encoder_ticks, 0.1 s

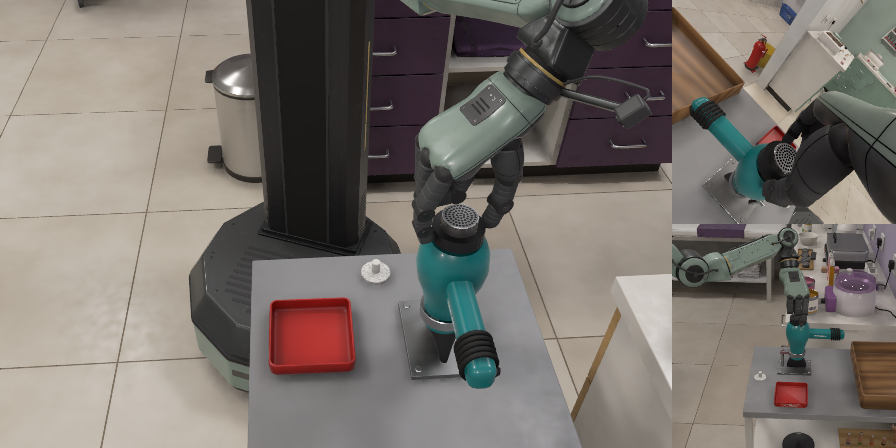R joints -53 45 59 -38 -110 93, 564 434 220, 0 0 -100, 61 -79 0, 38, tips 20 17 149, 20 96 150, 8 53 88, -13 49 78. Torso joints 753. Base. Camera 1144 485 747, -69 -23 -68, -32 95 0
1447,2554,2723,1613,794,3111,38,20,17,149,20,96,150,8,53,88,-13,49,78,753,0,0,2048

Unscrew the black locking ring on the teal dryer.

1447,2553,2720,1614,798,3114,38,20,19,149,20,95,150,8,52,90,-14,48,79,753,0,0,2048
